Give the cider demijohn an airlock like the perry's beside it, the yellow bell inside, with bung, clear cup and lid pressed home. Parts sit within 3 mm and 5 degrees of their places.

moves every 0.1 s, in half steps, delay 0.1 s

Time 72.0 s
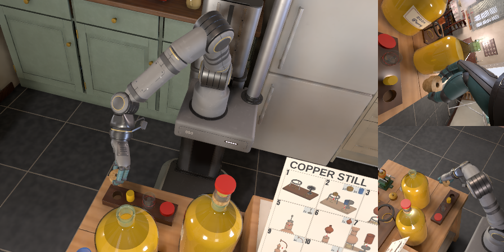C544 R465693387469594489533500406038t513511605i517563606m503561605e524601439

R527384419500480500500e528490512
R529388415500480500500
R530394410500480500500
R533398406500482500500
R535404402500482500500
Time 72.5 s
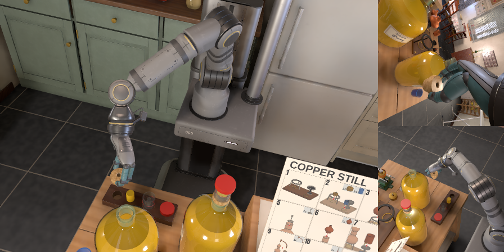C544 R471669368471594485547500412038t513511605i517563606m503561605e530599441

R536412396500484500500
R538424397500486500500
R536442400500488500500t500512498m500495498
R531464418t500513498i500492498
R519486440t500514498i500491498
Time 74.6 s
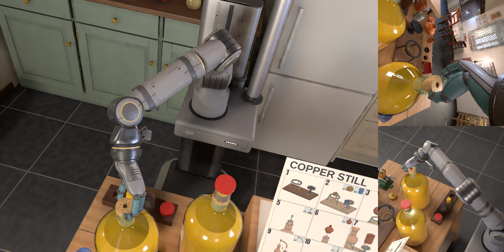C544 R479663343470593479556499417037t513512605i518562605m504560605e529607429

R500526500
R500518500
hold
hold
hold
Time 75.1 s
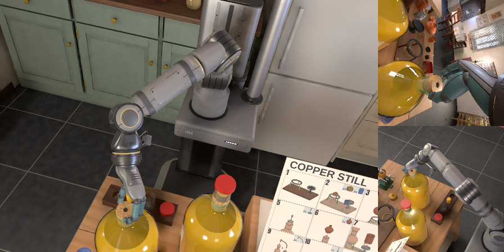C544 R479666343470593479556499417037t513512604i518562605m504560605e529608429

R498504500t502525494i499485496m500491496
R498506500t504540486i499475492m500485495
R498510500t505545481i499471489m500484493
R500516500t505546479i500469488m501482493
R500520500
R500526500
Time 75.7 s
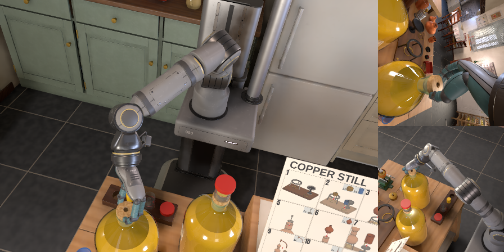C544 R480667343470593479556499417035t511513604i516561605m503559604e529608429

R498530498
R498532498
R496532497m501483494
R498530498
R498530498
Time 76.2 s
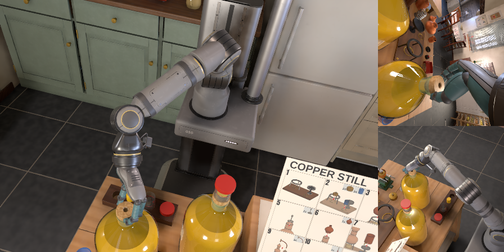C544 R480668343470593478556498417035t509513604i514561605m502559604e529608428

R496528497
R496520497
R496510497
R496502497
R498494498
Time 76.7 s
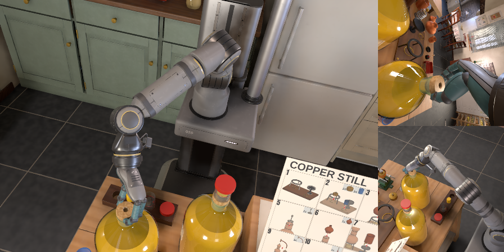C544 R480668343470593479556499417035t509513604i514561605m502559604e529608428

R498494500
hold
R498496500
hold
hold
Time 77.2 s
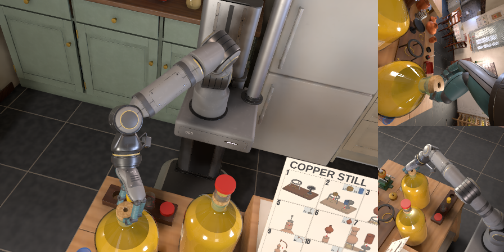C544 R479667343471593479556499417035t511513604i514561605m502559605e529608429

Rt505544481i503471489m502485494
Rt504537487i503476492m502487496
R500494500t502530492i503480495m501490497
R500492500t501522495i502486497m501492498
R500492500t499514498i500490499m500495499
R500490502t499511499i500492499m500496499
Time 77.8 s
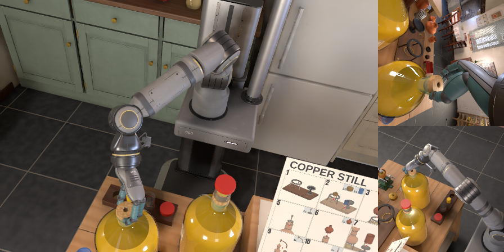C544 R479667343471593479556499417036t512512604i517561605m503559605e529608429

R500492502t499510499i500494499
Rt499509499i500495499m500497499
Rt498507499
Ri500496499
Rt499506499m501497499
hold
R500492502t500504500i500497500m500498500
R500478502t500501500i500499500m500499500
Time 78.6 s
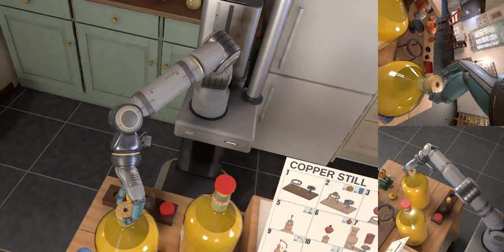C544 R479666343470593479556499417037t511511604i517562606m504560606e529608429

R501462506t500499500i500501500m499500500
R505448523t500499500i500501500m500501500
R509444546500502498500t500498500i500503500m500504500
R516464577500504498500t501493500i500509500m500512500e529450563
R521496602t501491500i500512500m500515500
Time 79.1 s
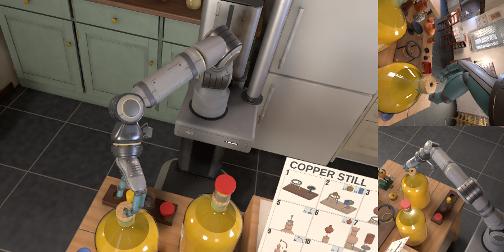C544 R480658347470593479555499417041t511510604i518564606m503562606e531603435

R525534613502504498500t501494500m500511499
R525564613503506496500t501498500
R524586605505506497500
R522600596505506497500
R521608588505506497500
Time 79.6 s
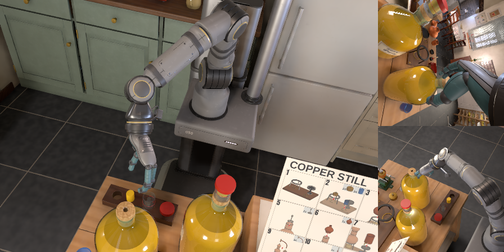C544 R484667368471594481552499415060t512503605i518575606m503575605e533594450

R518614582505506497500
R515618573503506496500
R514622567502506498500
R511624558502506498500e492522446
R510626552502506498500
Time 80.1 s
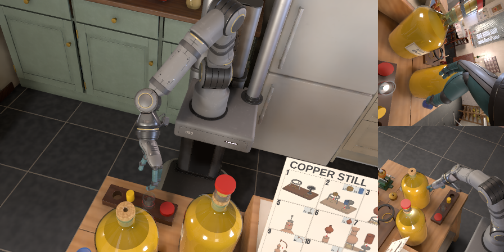C544 R488690383472595483549499413060t513503605i518575606m503575605e531594449

R508618540
R506606529
R502582516502502500500
R500558510
R499536504
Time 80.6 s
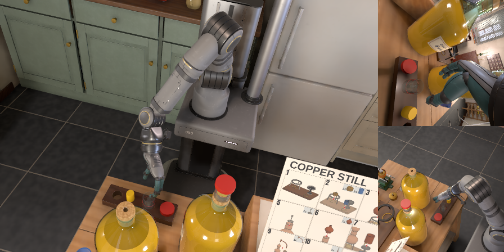C544 R489711390472595485546500411060t513503605i518575606m503575605e529602435

hold
hold
hold
hold
R498518498
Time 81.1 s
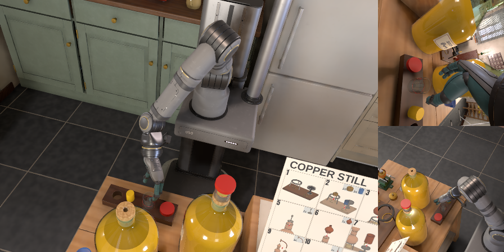C544 R489714390472595486546500411060t513503605i518575606m503575605e528604433

R499536496
R499552496
R499558496498500500500
R498554498e499550451
R500544500e509548455
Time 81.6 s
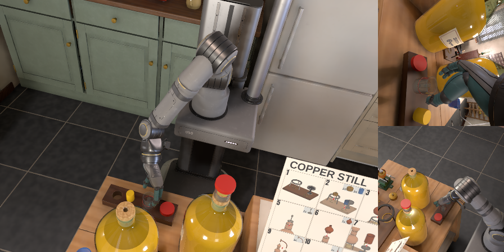C544 R489723390472595485546500411060t513503605i518575606m503575605e527611426

R500532500e513538466
R500522500e512526478
R500514500e506518485
R498508500
hold
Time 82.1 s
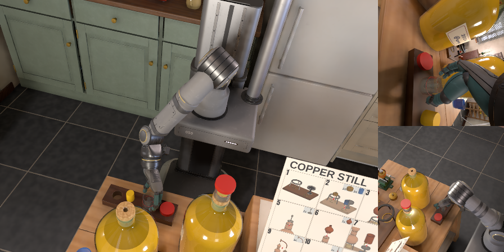C544 R489728390472595485546499411060t513503605i518575606m503575605e529616421

hold
hold
R500500500
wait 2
Rt500505500i500497499m500495500
hold
Rt500505500i500496500m500495500
Rt500505500i500494500m500495500
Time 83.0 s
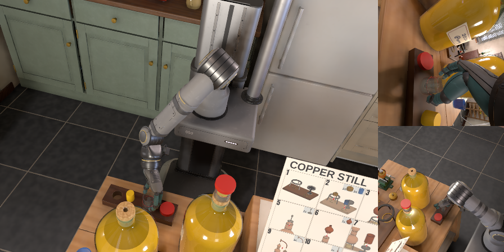C544 R489728390472595485546499411052t513507605i518573605m503571605e529616421

Rt500504500m500495500
Rt500504500i500495500m500495500
Rt500504500i500495500m500495500
Rt500504500i500495500m500495500
Rt500504500i500495500m500495500
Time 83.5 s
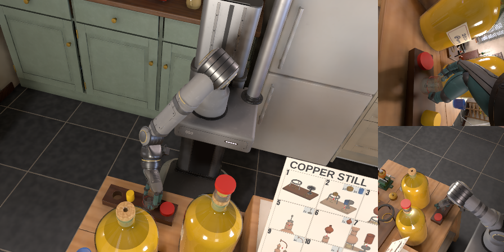C544 R489728390472595485546499411039t513512605i518565605m503564605e529616421

Rt500499500i501500500m500495500
Rt500502500i500499500m500500499
Rt500509499i500496500m500500499
Rt501515498i499492499m500498499
Rt501514497i500491498m500496499
R500492500t501514497i500490498m500494499
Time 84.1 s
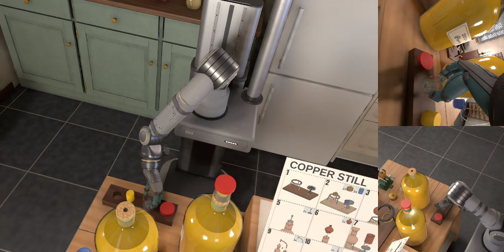C544 R489728390472595485546499411035t513515605i518563606m503562605e529616421

R500478500
R500462500i499490498
R500452500
R498442498
R498430498
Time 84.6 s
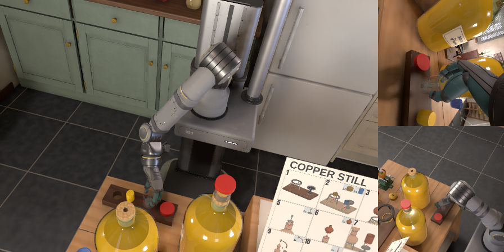C544 R489723390472595485546499411035t513515604i518563605m503561605e530611425

R499410496
R497388491500498500500
R494372485500496500500
R492364476
R491362468500496500500
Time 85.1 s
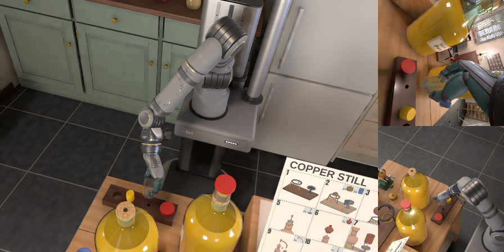C544 R489703388473595484547499412035t513515604i517563605m503561605e533597442

R488362460500496500500
R487364451502496500500
R484366445502496500500e509488536
R483370437502494500500e511498508
R483374429500494500500e511506481
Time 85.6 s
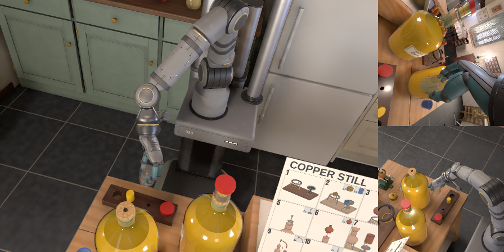C544 R487676379473595484550500414035t513515604i517563605m503561605e534593454

R482380420e510514459
R481386412500496500500
R478394404500496500500
R478406395500494500500
R478426391
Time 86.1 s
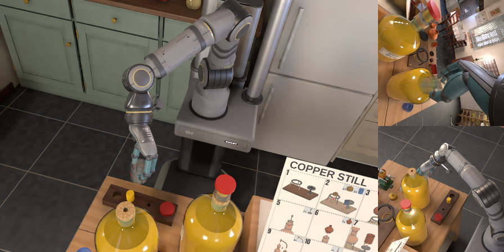C544 R483652362474595483553500415035t513515604i517563605m503561605e535598442

R478452393
R482480410498496500500
R488502435
R494512463
R497510481
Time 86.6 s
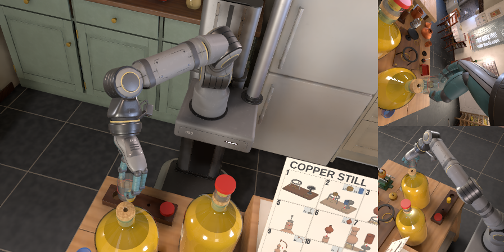C544 R480646344474595483555500417035t513515604i517563605m503561605e528608429

R497506491
hold
hold
hold
hold
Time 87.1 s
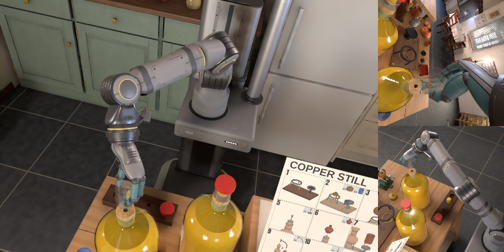C544 R479647343474595482555499417035t513515604i517563605m503561605e528608428

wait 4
R497508504
R497518506
R497526506
R497530504
R498532502e507504495
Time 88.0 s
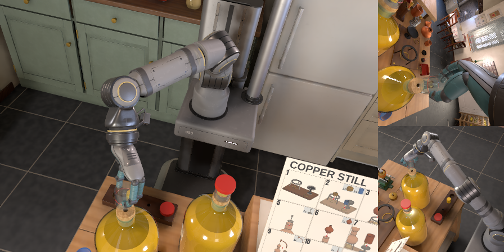C544 R479650344474595482555499417035t513515604i517563605m503561605e528608428

R500532500e507506493
R500532500
R498528502
R498520502
hold
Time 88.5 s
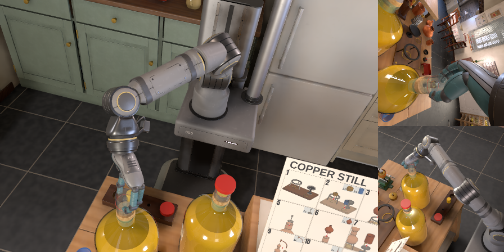C544 R479656343474595482555499417035t513515604i517563605m503561605e529609427

hold
hold
R500504500t500518497i500487498m501494499
R500506500t501529491i500480494m501490497
R500510500t503536487i500475492m501487496
R498514500
